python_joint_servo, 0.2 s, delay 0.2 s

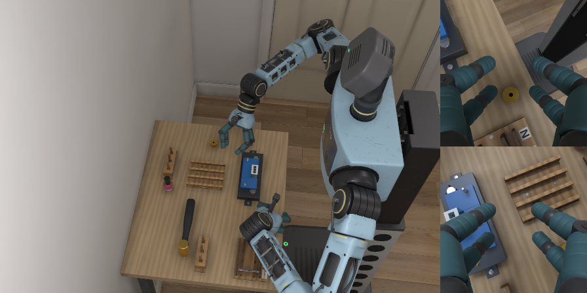R joints 2 64 -30 128 68 -51 66, 383 -150 107, 26 56 -79, 91 -42 -1, 36, tips 19 -26 131, 19 26 131, -19 30 131, -19 -30 131. L joints 22 61 -61 127 84 -62 22, 238 84 79, -30 -57 -76, -89 46 0, 36, tips 19 26 131, 19 -26 131, -19 -26 131, -19 26 131. Torso joints 780. Base. Camera 357 877 1606, 4 -56 -82, -100 -7 0
right.servo_j([0.043, 1.120, -0.525, 2.226, 1.193, -0.887, 1.145])
right.gripper.move(0.036)
right.move_thumb(0.019, -0.026, 0.131)
right.move_index(0.019, 0.026, 0.131)
right.move_middle(-0.019, 0.030, 0.131)
right.move_ring(-0.019, -0.030, 0.131)
left.servo_j([0.384, 1.059, -1.060, 2.224, 1.466, -1.089, 0.380])
left.gripper.move(0.036)
left.move_thumb(0.019, 0.026, 0.131)
left.move_index(0.019, -0.026, 0.131)
left.move_middle(-0.019, -0.026, 0.131)
left.move_ring(-0.019, 0.026, 0.131)
torso.move(0.780)
base.move(0.000, 0.000, 0.000)

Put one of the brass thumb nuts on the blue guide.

right.servo_j([0.037, 1.073, -0.463, 2.049, 1.069, -0.793, 1.359])
right.move_index(0.019, 0.027, 0.131)
left.servo_j([0.384, 1.059, -1.060, 2.225, 1.464, -1.090, 0.382])
left.move_middle(-0.019, -0.027, 0.131)
left.move_ring(-0.019, 0.027, 0.131)
